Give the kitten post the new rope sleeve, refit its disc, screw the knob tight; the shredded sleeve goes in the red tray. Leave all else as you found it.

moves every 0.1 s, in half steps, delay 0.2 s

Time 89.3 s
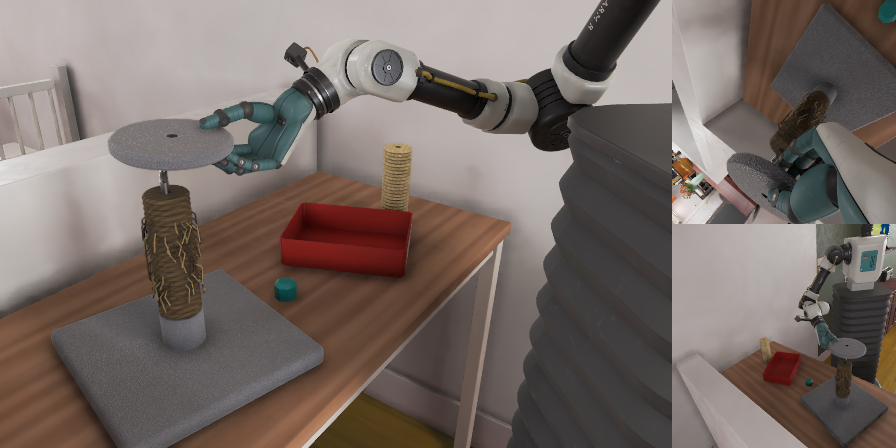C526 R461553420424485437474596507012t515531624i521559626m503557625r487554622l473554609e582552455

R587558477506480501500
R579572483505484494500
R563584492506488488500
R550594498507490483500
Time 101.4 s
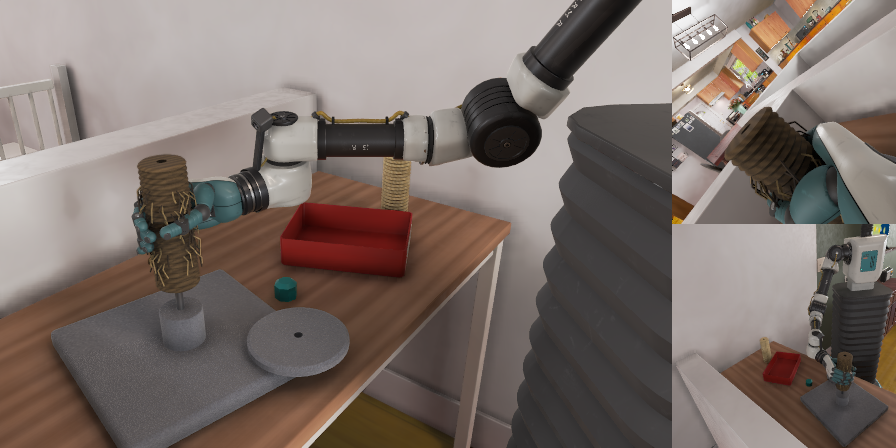C526 R443577404474511404404499526014t515527621i519559622m505550622r487558620l472578609e557553439

R503440500
R503440500
R503440500
R503442500m500493497l500498500
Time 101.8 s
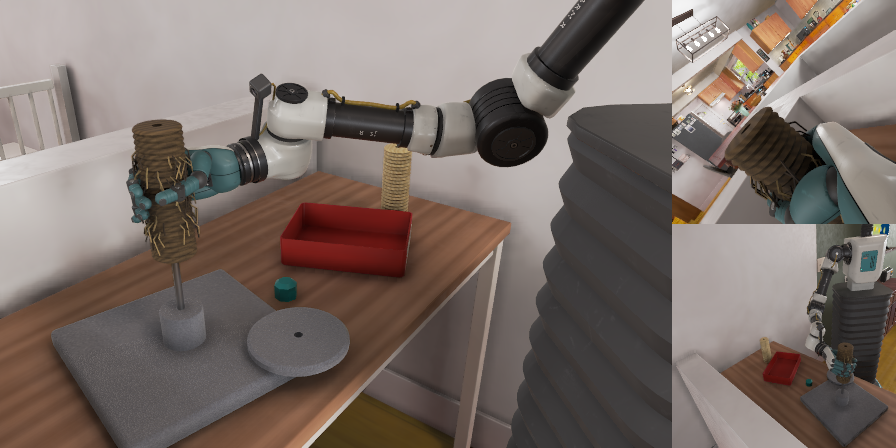C526 R443565404474512404404499526014t515527621i519559622m505550622r487558620l472578609e560553441

R503442500
R504442499
R504442499
R504442499
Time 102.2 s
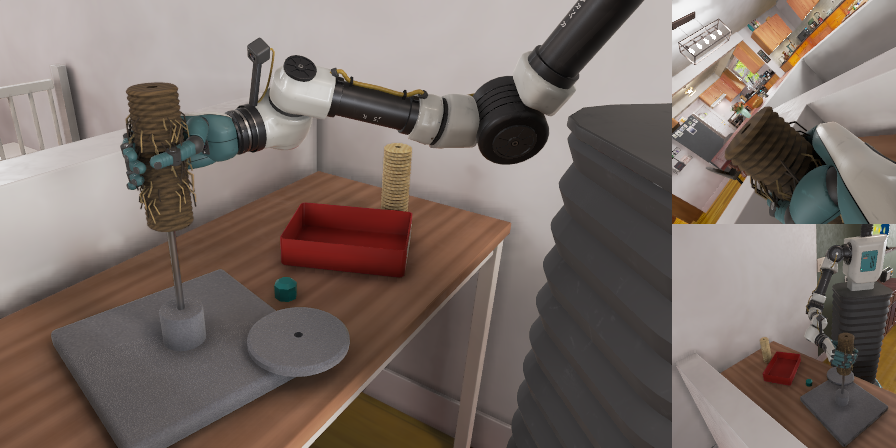C526 R443554404474511404404499526014t515527622i519560622m505551623r487558620l472577609e561553443

R502442499
R502442499
R504440499i501485496r501491496
R504442499
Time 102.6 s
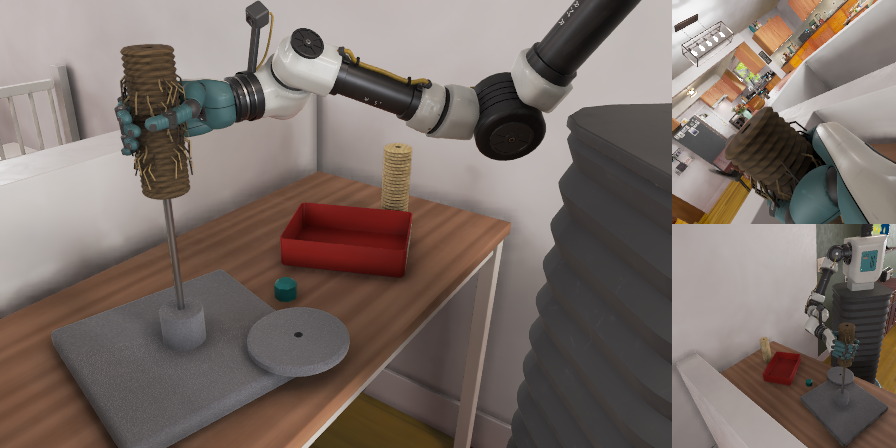C526 R443543404474511404404499526014t516527622i519560622m505551623r487558620l472577609e560552444

R503452498
R502462499m499493497r501494498l501499500
R503476498
hold
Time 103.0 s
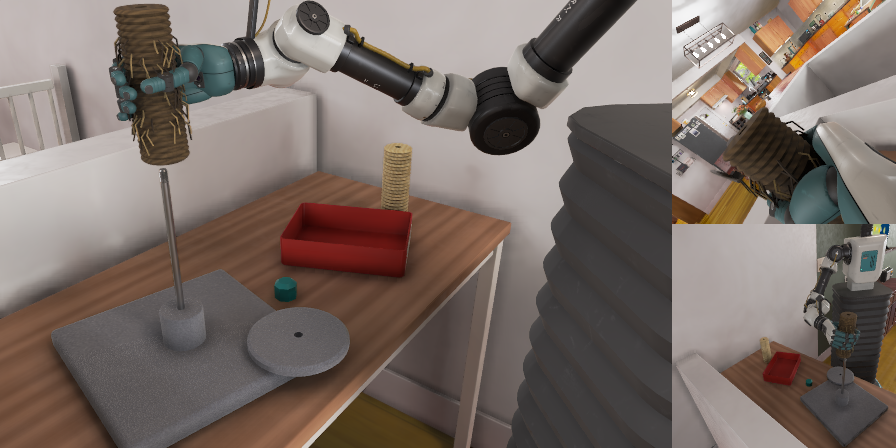C526 R443533404474512404404500526014t515527622i521560623m505550622r488557619l472577609e558550446

R502496496m500494498
hold
hold
hold
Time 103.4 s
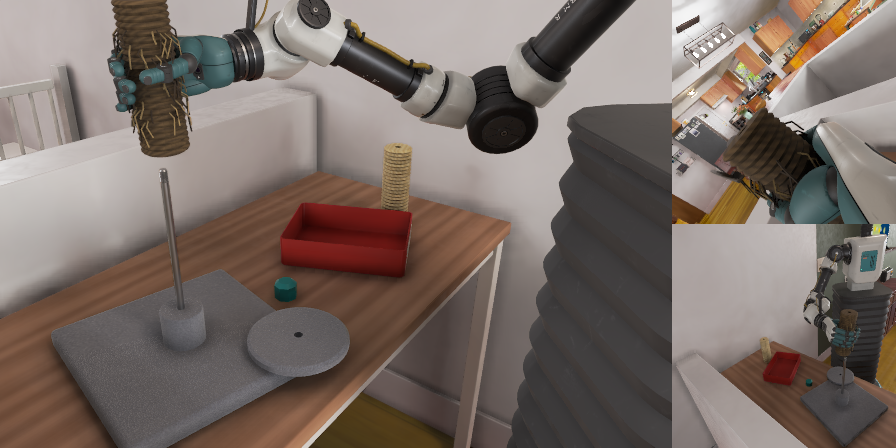C526 R443531404474512404404500526014t515527621i521560623m504551623r488557619l473576609e558550446

R507500507505500497500
R513504518510502493500
R521508529513504488500
R528512539518506484500
R532516548525506480500
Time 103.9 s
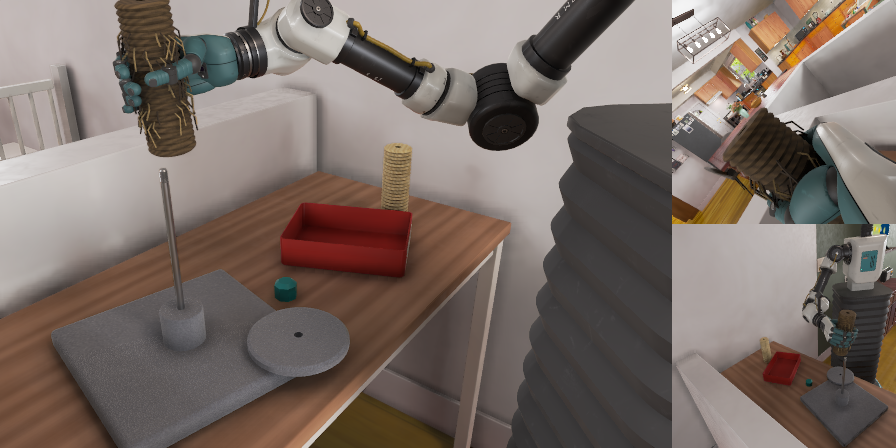C526 R445533407473517405404502527014t515527621i521560623m503551623r488557619l473576609e559550448

R535522556527508476500
R538526559527512476500
R538530559527514476500
R536532558526516474500
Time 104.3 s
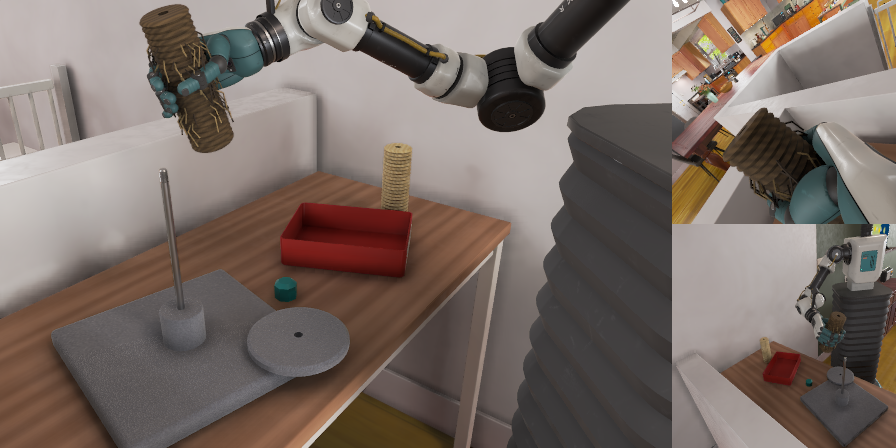C526 R451538418472537411407512534014t515527621i521560623m503551623r488557619l473576609e564546458

R535536556524518475500
R537542555524520475500
R537546555525522477500
R537548555525522477500l499500500
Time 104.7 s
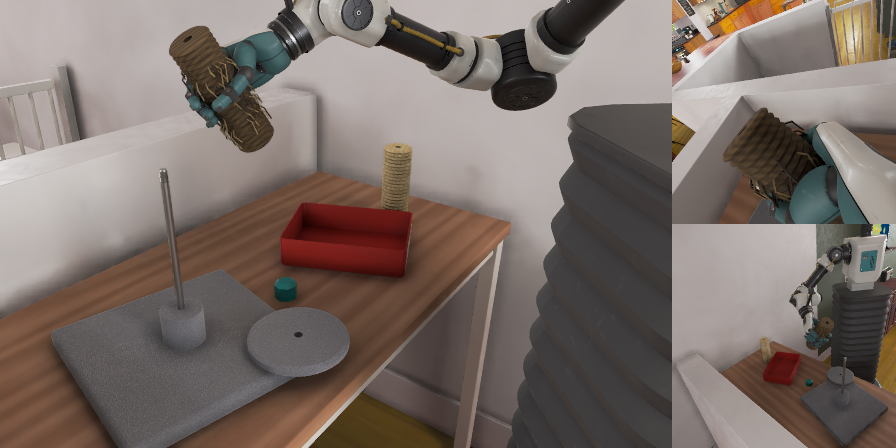C526 R458547431470557423415520548014t515527621i521560623m503551623r488557619l473576609e571540468

R538552556523522476500
R538556556523524476500
R539558558524524478500
R541558557524524478500
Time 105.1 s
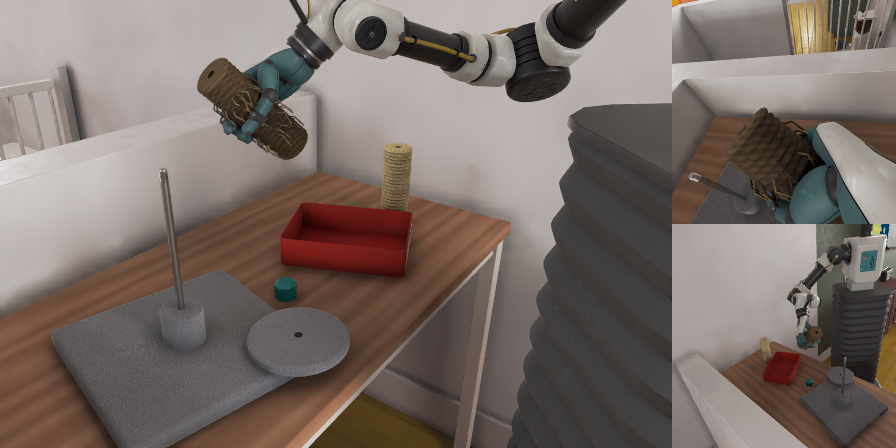C526 R466559444470573439428524565014t515527621i521560623m503551623r488557619l472577609e576538472

R541558557523524476500
R541558557523524476500
R541556557521524478500
R544556557520524476500
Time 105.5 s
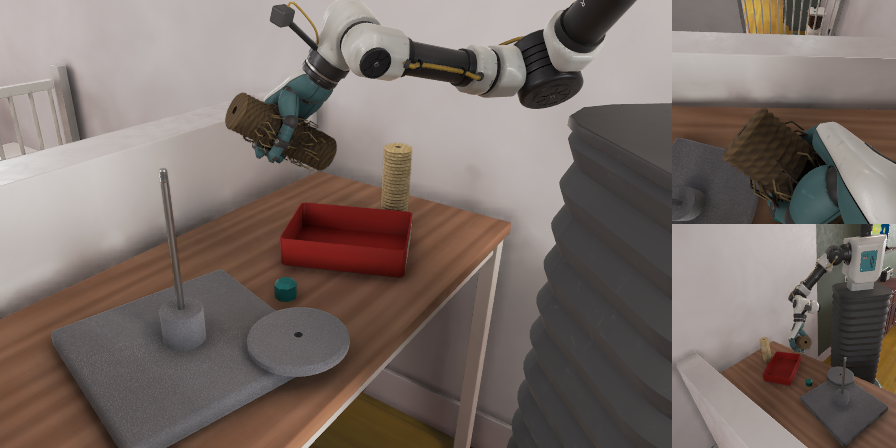C526 R474572457473586457444523580014t515527621i521560623m503551623r488557619l472577609e581540470

R544554557520524476500t504534487i499485496l500499500
R543554560521526478500
R544554562521526478500
R546554561521526478500
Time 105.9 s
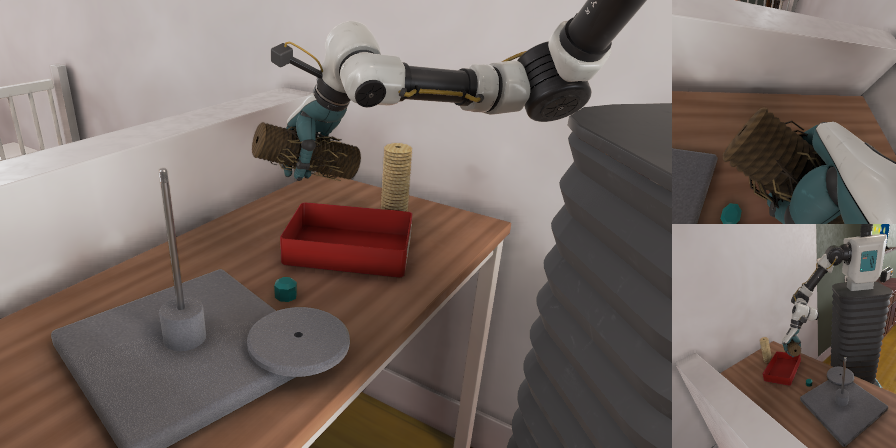C526 R484585471482595473463519591014t515527621i521561623m503551623r488556619l472577609e583544466

R547556562521526478500
R551558564521526478500
R552558559521526478500
R544568547517520483500
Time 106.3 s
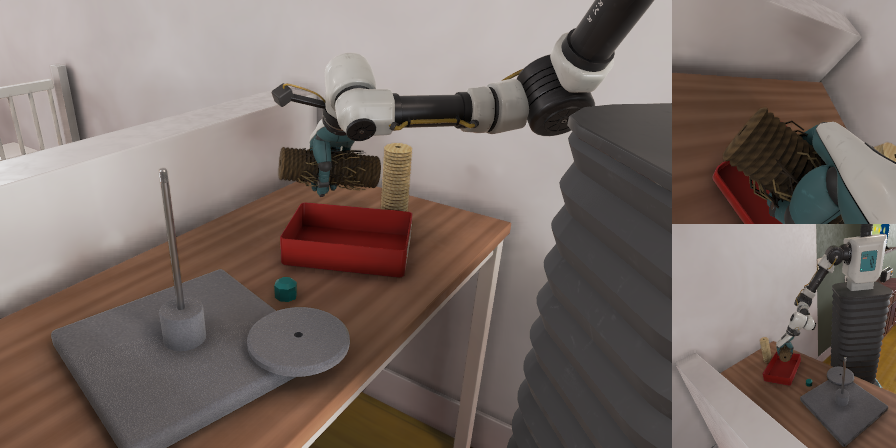C526 R494597485494599490483509598015t515527621i521561623m503551623r488556619l472576609e582548461

R529578531512512489500
R515580514507506495500
R504574502
R500560497
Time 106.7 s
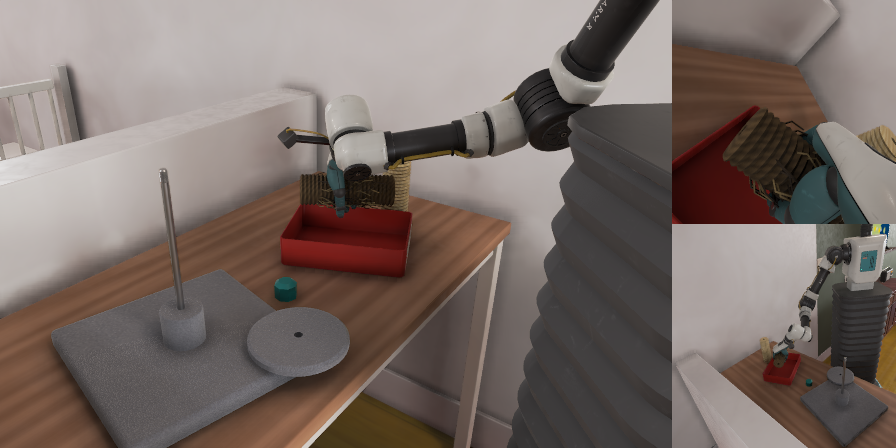C526 R502613495505600500496500600015t515527621i521561623m503551623r488556619l472576609e581552455

R498546497
R499534498500500500500
R499524498t502526492i500487496m501496498r500496499l501499500
R500514497t500509498i500496499m500498499r500499500l500499500
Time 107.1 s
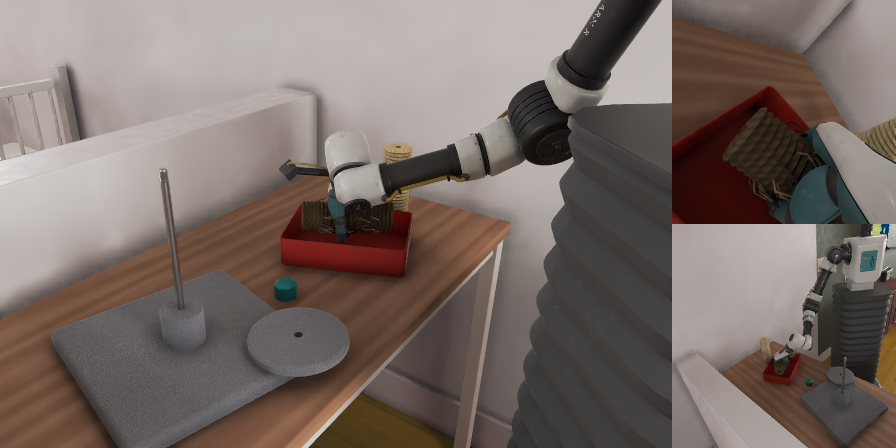C526 R502626495505600501497500600015t515527621i521561623m503551623r488556619l472576609e577555448

Rt500499500i500501500m500501500r500501500l500501500
Rt500498500i500504501m499503500r500503500l500504500
Rt500497500i500505500m500505500r500505500
Rt500484501i500520501m499528501r499524501l500512500
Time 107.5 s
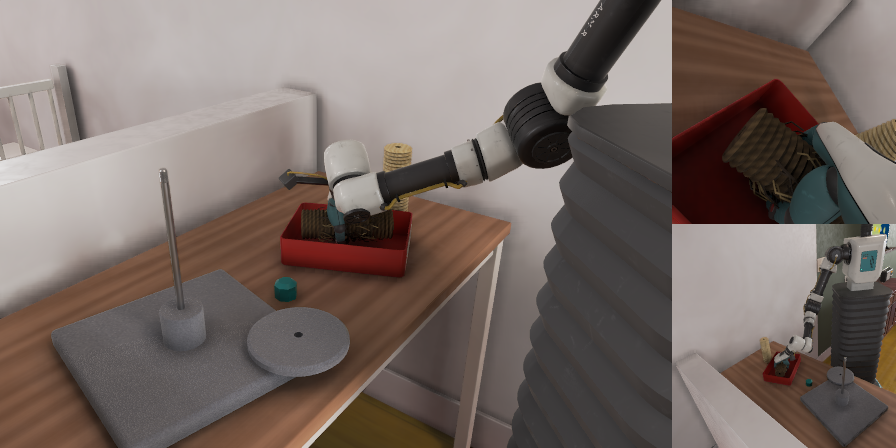C526 R502629495505600500497500600020t515523622i521563623m503552623r488558620l473577609e575556446

Rt500474502i499531501m499537501r499534500l500516498
Rt500473501i500522501m501535499r500532499l500510498
Rt500485500i500507500m503522498r501513500l500502499
Rt500502500m502504500r501499501
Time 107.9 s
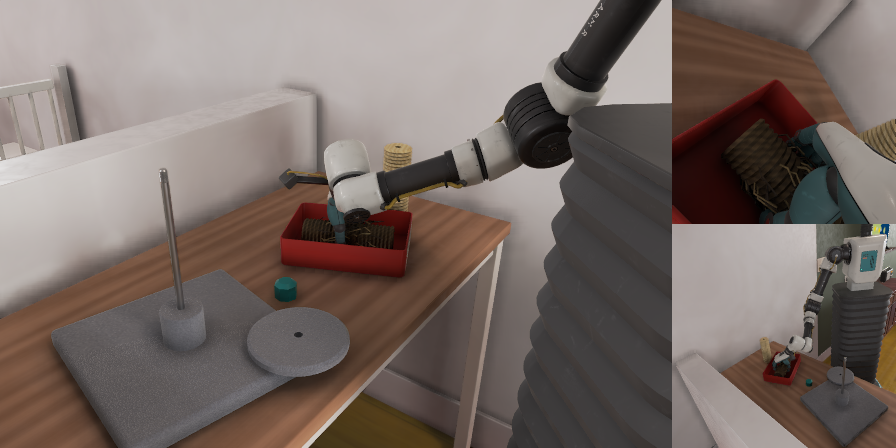C526 R502629495505600501497500600067t515503624i521588625m502583625r487586621l472592608e575556446

Rt500510500m500496501l499501500
Rt500510501m500493502
Rm500496501
hold
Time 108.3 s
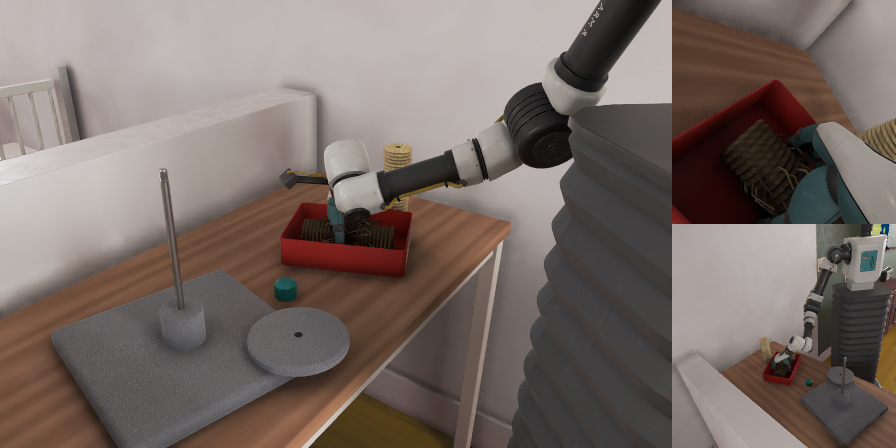C526 R502629495505600500497500600074t515501624i521589625m504592624r488590622l473589609e575556446

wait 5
R499496498
hold
hold
hold
R500482497
R500466497
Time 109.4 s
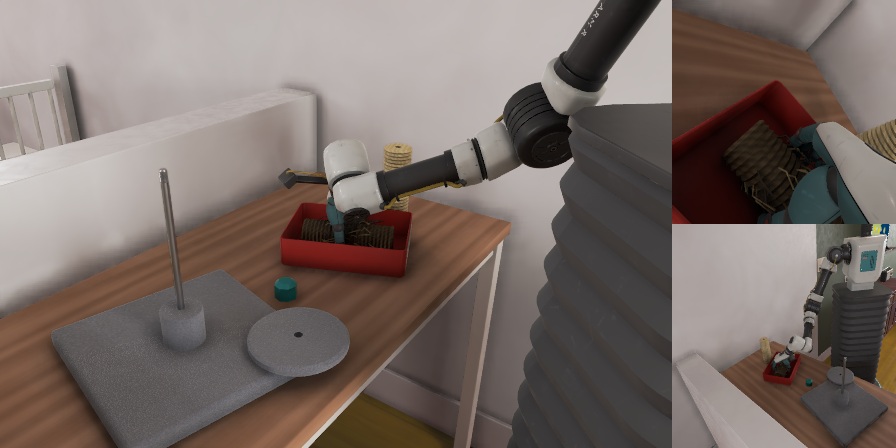C526 R502629495505600500497500600070t515505625i521589625m504589625r488590622l472591609e575556446

R502444499
R500430500t500493500i500506500m500507500r500506500l500506498
R494420509499494506500t500492500i500508500m500508500r500508500l500507497
R487422519499488513500
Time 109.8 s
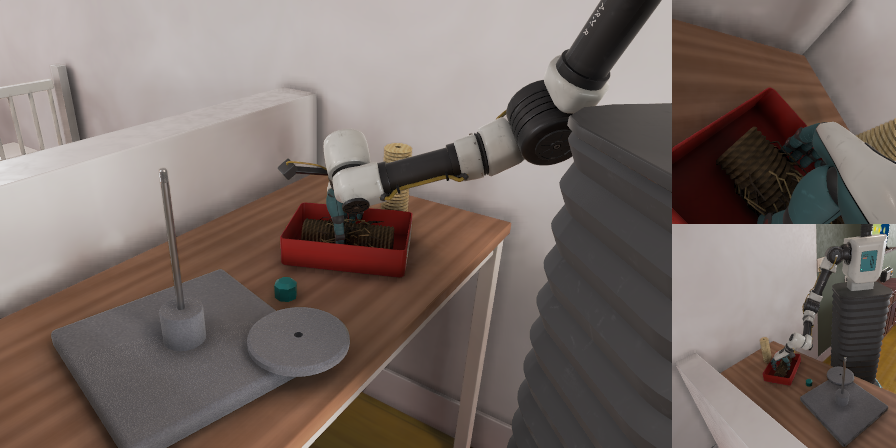C526 R502623495505600501497500600070t515505625i521589625m504589625r488590622l472591609e577555449

R478438531499482523500
R472456537500478527500
R468464535498476528500
R468466528497474530500
